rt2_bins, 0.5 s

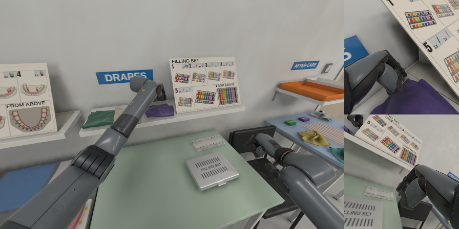R 567 -344 1040, 56 20 -80, 82 -3 57, 0, tips 24 43 81, 23 47 124, 6 44 75, -13 40 67. L 843 50 1162, 33 -34 -88, -92 10 -38, 0, tips 23 -44 81, 23 -47 124, 6 -44 75, -13 -40 67. Base. Head 0 30. Camera 141 0 1452, 87 0 -50, 0 -100 0

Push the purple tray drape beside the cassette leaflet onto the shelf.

0 128 128 128 128 128 128 255 128 128 128 128 128 128 128 128 128 128 128 128 135 127 120 128 129 135 255 128 128 128 128 128 128 128 128 128 128 128 128 128 128 128 128 128
